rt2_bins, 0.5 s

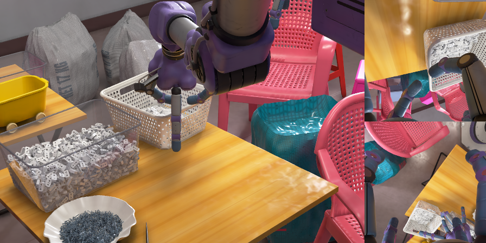R 663 -190 350, 0 0 -100, -12 99 0, 195, tips 0 -110 179, 109 0 179, 0 109 179, -109 0 179. L 769 107 142, 39 -17 -91, 44 90 2, 26, tips 0 23 163, 146 0 158, 0 -23 163, -146 0 158. Camera -462 531 759, 84 -29 -46, -35 -94 -5

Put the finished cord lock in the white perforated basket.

0 128 128 128 128 128 128 0 128 128 128 128 128 128 128 128 128 128 128 128 97 133 112 142 143 82 221 128 128 128 128 128 128 128 128 128 128 128 128
